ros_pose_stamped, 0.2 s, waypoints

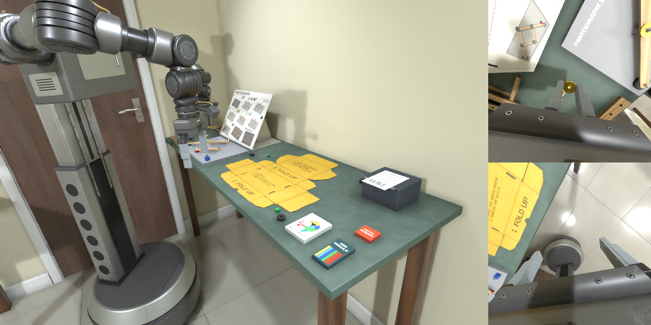R 552 -212 1000, 0 0 -100, 0 -100 0, 110. L 258 583 883, 0 0 -100, -48 -88 0, 23. Base. Camera 890 -866 1261, -26 89 -38, 97 24 -10
right_pose: {position: {x: 0.5524, y: -0.2117, z: 0.9997}, orientation: {x: 1.000, y: 0.000, z: 0.000, w: 0.000}}
right_gripper: {position: 0.1100}
left_pose: {position: {x: 0.2583, y: 0.5826, z: 0.8834}, orientation: {x: -0.969, y: 0.248, z: -0.001, w: 0.001}}
left_gripper: {position: 0.0229}
base: {forward: 0.0000, left: 0.0000, turn_left: 0.000}

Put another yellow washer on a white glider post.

right_pose: {position: {x: 0.5522, y: -0.2118, z: 0.9998}, orientation: {x: 1.000, y: 0.000, z: 0.000, w: 0.000}}
left_pose: {position: {x: 0.3009, y: 0.5436, z: 0.8802}, orientation: {x: -0.984, y: 0.176, z: -0.001, w: 0.000}}
left_gripper: {position: 0.0000}
